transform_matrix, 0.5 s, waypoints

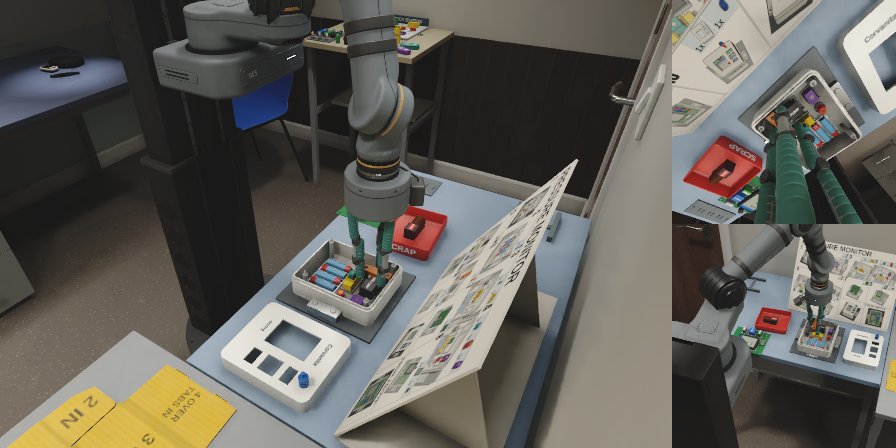R 535 -191 47, 1 -1 -100, 0 -100 1, 31. Base. Camera 797 -723 588, -43 68 -60, 85 53 -1
matrix: 1.000 0.001 0.011 0.535 0.001 -1.000 -0.005 -0.191 0.011 0.005 -1.000 0.047; gripper: 0.031
base: 0.000 0.000 0.000

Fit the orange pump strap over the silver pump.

matrix: 1.000 0.001 0.010 0.535 0.001 -1.000 -0.006 -0.191 0.010 0.006 -1.000 0.058; gripper: 0.032
